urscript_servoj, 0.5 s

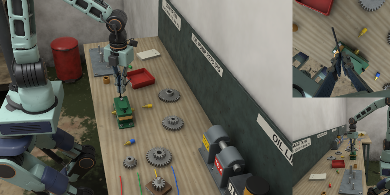R joints 81 -7 74 124 8 58 -71, 368 -17 99, 0 0 -100, 86 -50 0, 4. Torso joints 252. Base. Camera 387 -1051 814, 6 80 -60, 100 -8 0
servoj([1.4116, -0.1173, 1.2936, 2.1629, 0.1372, 1.0147, -1.2352])
rq_move(247)
set_torso([0.252])
set_base([0.000, 0.000, 0.0000])

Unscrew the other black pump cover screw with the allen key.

servoj([1.1440, -0.1041, 1.0395, 2.1836, 0.1080, 1.0158, -2.2835])
rq_move(255)
